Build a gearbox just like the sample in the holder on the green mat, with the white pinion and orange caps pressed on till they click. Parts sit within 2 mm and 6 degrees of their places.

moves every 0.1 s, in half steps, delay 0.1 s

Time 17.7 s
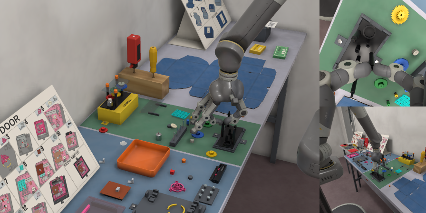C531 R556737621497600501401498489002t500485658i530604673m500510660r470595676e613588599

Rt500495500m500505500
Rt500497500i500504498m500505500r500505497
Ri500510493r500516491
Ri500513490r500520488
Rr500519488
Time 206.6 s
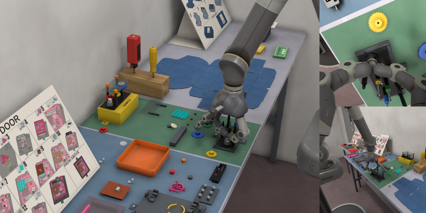C531 R560742609499600501433498574003t500485658i530607671m500512659r470604672e602586586

Ri500500499
Ri500502499
hold
R500504500
R500508500
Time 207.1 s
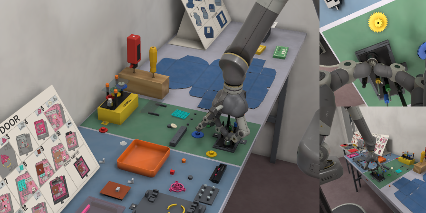C531 R560742609499600501433498574003t500485658i530604673m500512659r470598676e603586586

hold
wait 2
Rt500502499i500501499m500497499
Rt500501500i500501500m500499500
Rt500499500m500501500
Rt500497500i500501499m500503500
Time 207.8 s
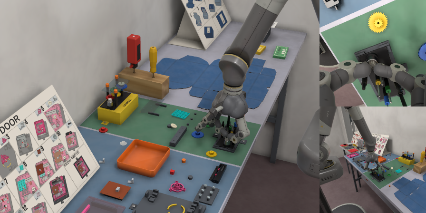C531 R560743609499600501433498574003t500485658i530605672m500512659r470597676e602587587

Rt500495500m500505500
Ri500499501m500504500
Ri500509494m500503500r500512493
Ri500513490r500519488
R500500500502500498500i500509494r500520487
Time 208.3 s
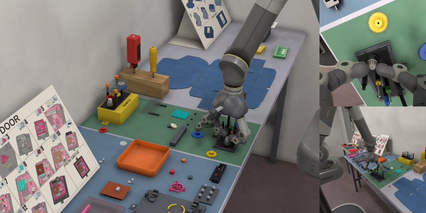C531 R560743609499600501433498574012t500481658i530608671m500516659r470599675e602587587

R498500500509498491500i500512490m500501501r500515489
R498500498511498487500r500510492
R496500498513498485500r500507494
R498500498515498485500i500504496
R498500498515498485500
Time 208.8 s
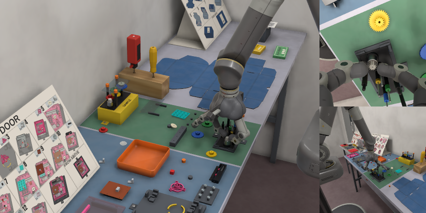C531 R560743609507599508432499573014t500480657i530622659m500517660r470622659e596587581

R496500498515498485500i500502499
R496500498515498485500
R498500498515496485500
R498500498515496485500
R498500498513498485500
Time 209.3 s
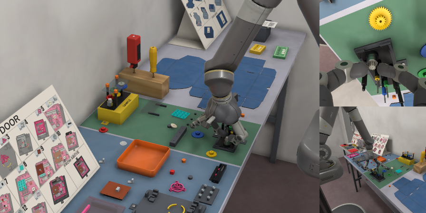C531 R559743609520596522430498571014t500480657i530625657m500517660r470624657e588590573

R498502498513498485500
R498502498513498489500
R500500498
R500498500502500498500
hold
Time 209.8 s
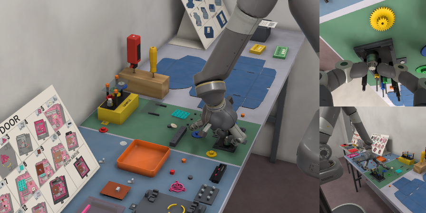C531 R559743609529590532429498570014t500480657i530625657m500517660r470624657e581593567

hold
Rt500505501m500495500
hold
Rt500505500m500495500
Rt500504500m500495500
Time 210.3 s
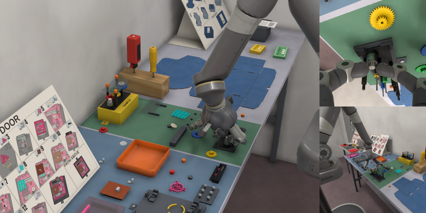C531 R559743609529590532429498570008t500483658i530625657m500514660r470624657e581594567

Rt500504500m500495500
Rt500499499m500499499
Rt500501498i500497503m500496497r500497502
Ri500493506m500495496r500493506
R502500500t500503498i500493506r500492506
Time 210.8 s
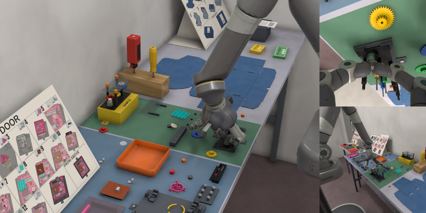C531 R559743609529590532429498570003t500485658i530624657m500511660r470623658e581593567

R502494500t500504498i500492506m500495497r500492506
R500490500i500492506m500495498r500492506
R500488500i500492506r500492505
R500486500i500492505r500492505
R500482500i500492505r500492505
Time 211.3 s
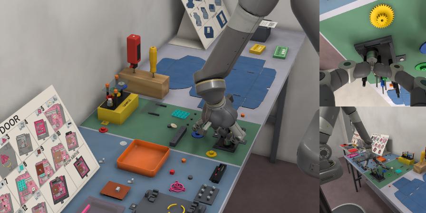C531 R559741609529590532429498570003t500485658i530613667m500511660r470612667e583592567

R500478500i500493505r500492505
R500474500500500498500i500492505r500492504
R502476500i500495503r500492504
R500486500i500501499r500492504
Ri500501499r500495503
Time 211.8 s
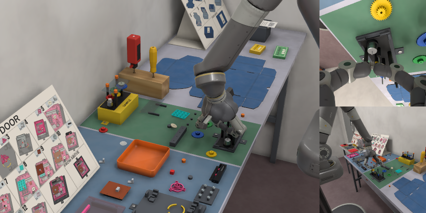C531 R559735609530590532429498570003t500485658i530601674m500511660r470599674e588589566

Ri500499500
hold
R496500502498504504500i500497502
R484502505491514513500i500496502
R469506509484524525500
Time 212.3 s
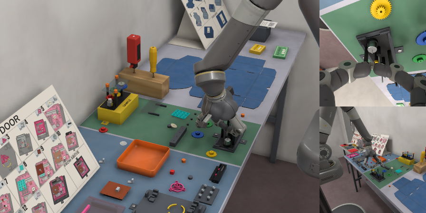C531 R559735609529590531430498571003t500485658i530601674m500511660r470595676e588589567

R455510512479536536500i500499500
R447512513476544546500i500499500
R442510515479546552500
R444510515483544555500i500497501m500494497
R451510512490540549500
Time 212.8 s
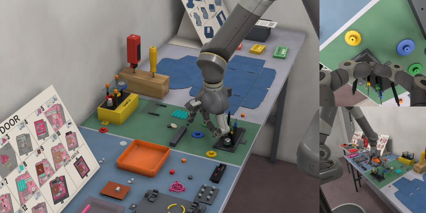C531 R546738611502600509459493591003t500485658i530597675m500511660r470595676e594588578

R457510510494536546500
R459510506498534544500
R461510509502536542500
R459512506504536543500
R457512506506534543500e505532577
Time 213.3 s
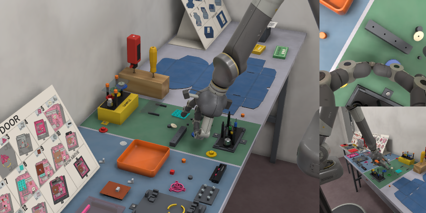C531 R533740614465593511497488599002t500485658i530595676m500511660r470595676e600589591

R457510506508534541500e477536552
R458510502510534541500e447540527
R462510499511530537500e433544512
R468508499511524529500e437544510
R480506500510516519500
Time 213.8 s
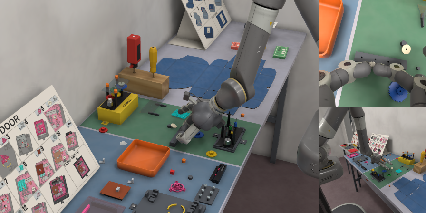C531 R521743616441574532533486593002t500485658i530595676m500511660r470595676e592598602

hold
hold
hold
hold
hold
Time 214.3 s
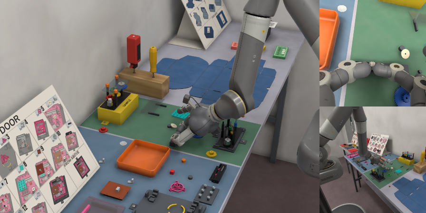C531 R518744616437567540541485590003t500485658i530595676m500511660r470595676e586602603

R496510500500502502500
R494518499
R496516500
R500508500
R500506500
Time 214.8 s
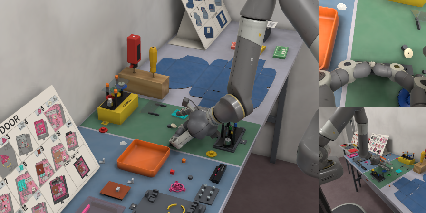C531 R517746616437566540542485590003t500485658i530595676m500511660r470595676e583605604

hold
hold
Rt500502499m500497499
Rt500500501m500499500
Rt500498500m500501500
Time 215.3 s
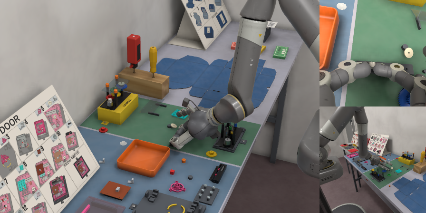C531 R517746616437566540542485590003t500485658i530595676m500511660r470595676e583606605

Rt500497500m500503500
Rt500495500m500505500
Rt500494501
Rt500494501
R500502500t500494502
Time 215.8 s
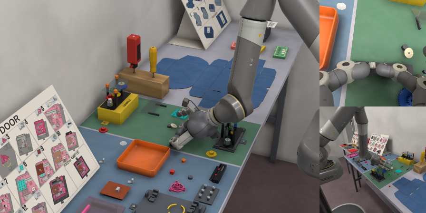C531 R517747616437566540542485590010t500483656i530595676m500516660r470595676e583606605

hold
Rt500495503
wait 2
R498500500497502492500t500493503i500514493m500503500r500514493
R498496500494504481500t500492503i500520489r500517491
R498496502491504471500i500520488r500517490e517466463
R498498500485506465500i500515489r500515490
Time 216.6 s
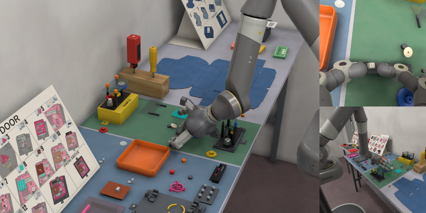C531 R517746617442571540542485589018t500477658i530605671m500518660r470605672e584603601

R496498500487504471500i500512491r500513490
R496500498491502483500r500511491
R498498498495502490500t500499501i500505496
R500498500497502492500t500500501i500502498
R500500500497502490500t500502500
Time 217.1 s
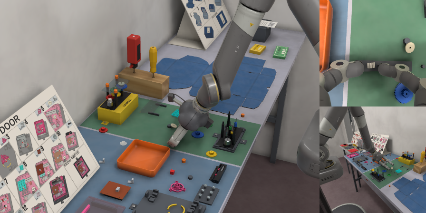C531 R517746617460586533542484590023t500473659i530623658m500519661r470623658e585597590

R500502502497502490500t500504499i500501499
R498500500497502492500t500505499
R498498502497502492500t500504499e492498475
R500498504497502490500
R500500502497502490500
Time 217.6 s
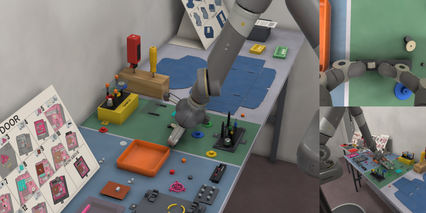C531 R517746617468590531542484589019t500477658i530625657m500519661r470624657e582596582

R494498497497500492500e496502500
R496500500495502490500
R498500502491502483500
R500500502490502481500
R498500500490502481500
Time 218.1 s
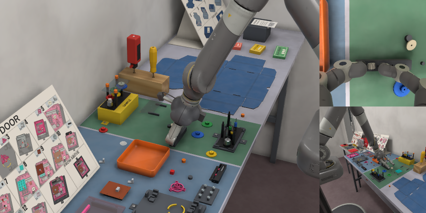C531 R517746617479594527542483589018t500478658i530625657m500519661r470624657e583597587

R498500498490504479500
R496500502485506471500
R496502504479506462500
R496504502477504460500e476568572
R498504500477504464500e477576574
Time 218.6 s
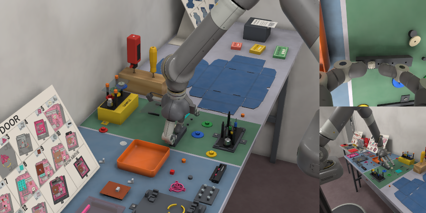C531 R516746617504599515541485590018t500478658i530625657m500519661r470624657e582606603

R502504504479504466500e480582570
R502506504481504468500e484594573
R500506502482502472500e491606578
R500506504484502475500e498610572
R501504506491502483500e498580546
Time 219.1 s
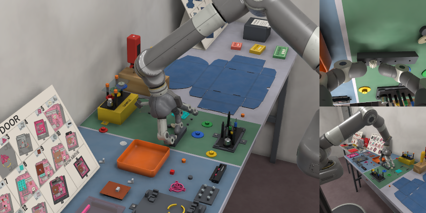C531 R517746616534594496540490591018t500478658i530625657m500519661r470624657e577629623

hold
hold
hold
hold
hold
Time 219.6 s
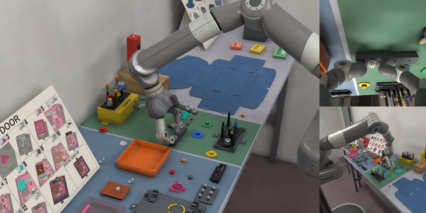C531 R517747617540591492540491591018t500478658i530625657m500519661r470624657e577639628

R502506500
R502510500e505514510
R502508500
Rt500499501
hold
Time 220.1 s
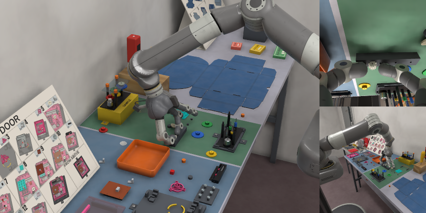C531 R517747616540591491540491591017t500479657i530625657m500519661r470624657e578640630

Rt500498502
Rt500501502m500495500
Rt500503502
Rt500503501m500494499
Rt500503501m500494499
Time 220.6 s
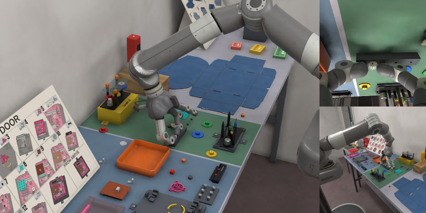C531 R517747616540591491540491591011t500481657i530625657m500516661r470624657e578640630

Rt500503501m500495500
Rm500495500
Rt500499501m500499500
Rt500499500i500498501m500498498r500499501
Rt500500499i500493506m500496497r500493506
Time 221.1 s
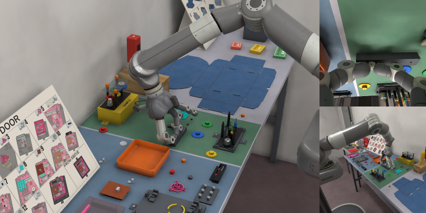C531 R517747616540591491540491591004t500483657i530625657m500511660r470624657e578640630

Rt500501500i500493506
Rt500502500i500492506m500496498r500492506
R502500502i500492506r500492506
R502494502i500492506r500492506e505506507
R502486500i500492505r500492505e509508511
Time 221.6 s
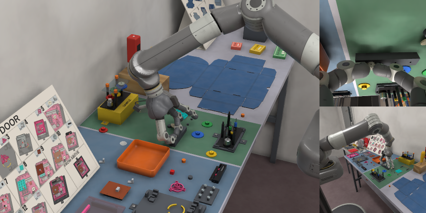C531 R517747617540591492540491591004t500483657i530614665m500510659r470614665e578640630

R500484500i500492505m500497499r500493505e507504509
R500488500i500495503m500498500r500496502
Ri500500501r500499500
R500500500i500502499r500501499
Ri500503498r500503498
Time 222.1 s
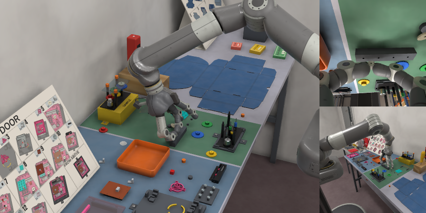C531 R518745617540591492540491591003t500483657i530608670m500510660r470606670e579641631

R500498500500498500500
R500488498501490506500
R500478498505480514500
R504484498508466525500
R504494496509452535500
